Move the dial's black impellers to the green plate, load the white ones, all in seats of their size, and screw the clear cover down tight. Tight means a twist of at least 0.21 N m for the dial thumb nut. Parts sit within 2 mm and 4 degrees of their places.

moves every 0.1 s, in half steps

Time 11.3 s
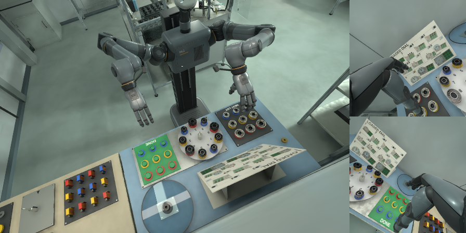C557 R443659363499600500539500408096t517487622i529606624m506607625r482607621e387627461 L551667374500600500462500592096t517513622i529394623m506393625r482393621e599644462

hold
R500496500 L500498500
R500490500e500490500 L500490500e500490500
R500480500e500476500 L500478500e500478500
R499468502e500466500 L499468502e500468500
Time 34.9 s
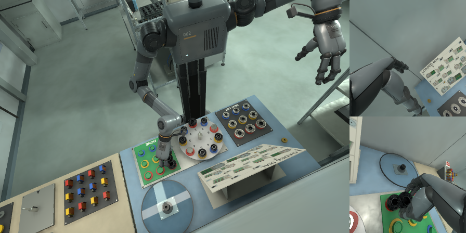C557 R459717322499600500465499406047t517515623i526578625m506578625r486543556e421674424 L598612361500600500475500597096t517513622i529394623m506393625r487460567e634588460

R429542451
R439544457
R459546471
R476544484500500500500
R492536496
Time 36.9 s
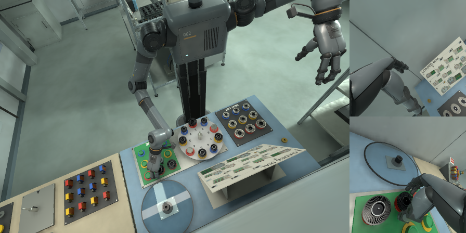C557 R447731313499600500466499406062t516507624i527585625m506586625r487541562e420673421 L598612360500600500475500597096t517513622i529394623m506393625r487460567e634588460

R502470502i500501500r500499505
R510456516500498500500e482492508
R523446534t501500500r500500502e480492520
R541450555500498500500e489498534
R553460573500496500500r500500501
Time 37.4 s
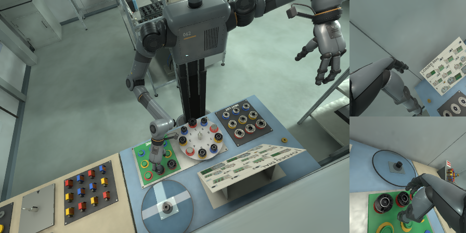C557 R454719323499600499468499405062t517507624i527586625m506586625r487540566e417672425 L598612360500600500475500597096t517513622i529394623m506393625r487460567e634588459

R559470583500494500500
R562478585502492500500
R562484587502492500500
R562486587502492500500e503500544
R564490587502492500500e503500540
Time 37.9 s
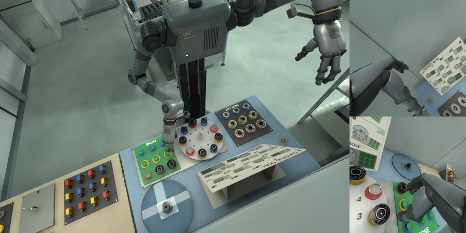C557 R470713346499600499475499403062t517507624i527586625m506586625r487540567e417673439 L598612360500600500475500597096t517513622i529394623m506393625r487460567e634588460

R563492585500492500500e507502540
R564494587500492500500e509502540
R562498587502492500500
R562502585502494500500
R561506583502494498500
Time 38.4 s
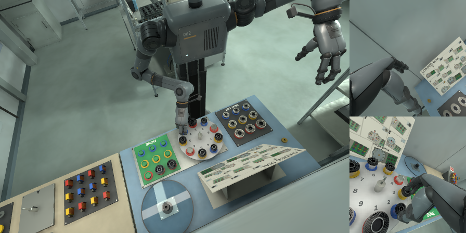C557 R487713370499600499481499402062t517507624i527586625m506586625r487540567e420673450 L598612361500600500475500597096t517513622i529394623m506393625r487460567e634588460

R555514577
R545520565500498500500e512502522
R531522543500498500500
R516522520
R506514508
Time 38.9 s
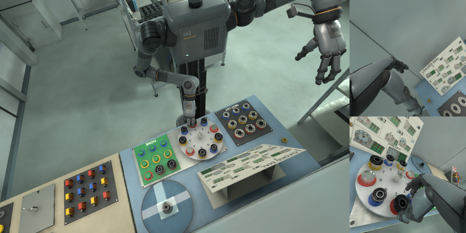C557 R496718383499600499483499401062t517507624i527586625m506586625r487540567e424674455 L598612361500600500475500597096t517513622i529394623m506393625r487460567e634588459

R500504502
hold
hold
R500516500502498500500t500503500i500497500m500497500
R502530500t500505500i499495500m500495500
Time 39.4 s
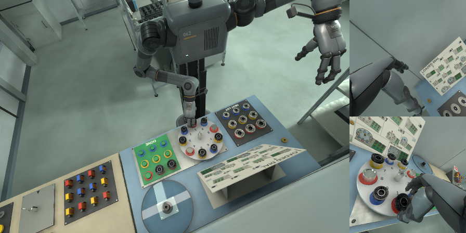C557 R496720383499600500484500401060t517508624i527584625m506585625r487540567e423674455 L598612361500600500475500597096t517513622i529394623m506393625r487460567e634588460

R500524500500498500500t500505500i499495500m500495500
R500510500t500505500i500495500m500495500
Rt500504500i500495500m500495500
Rt500504500i500495500m500495500
Rt499500500i500499500m500499500
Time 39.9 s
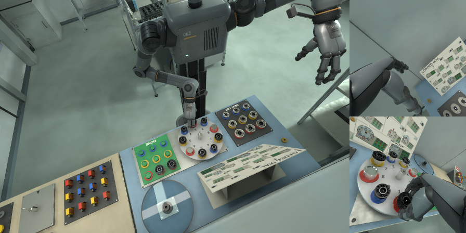C557 R496723383499600500484499401049t517513624i526578625m506578625r487540567e423674455 L598612361500600500475500597096t517513622i529394623m506393625r487460567e634588460

Rt500505500i500499500m500498499r500500499
Rt501511499i500496500m500496499r500500497
R500498500t501514498i500494499m500494498
R500486500r500500497
R496474496t501514498i499492499m500492498r500500497
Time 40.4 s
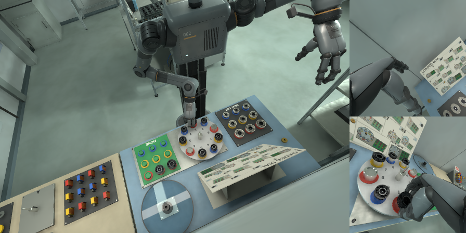C557 R496721383499600500485499401047t517515623i526578624m506578624r487540563e423674455 L598612361500600500475500597096t517513622i529394623m506393625r487460567e634588460

R482466478m500492499r500500497
R463462457r500500497
R445472437r500500497e472490474
R435484425e465486469
R431492419r500501498e467486469
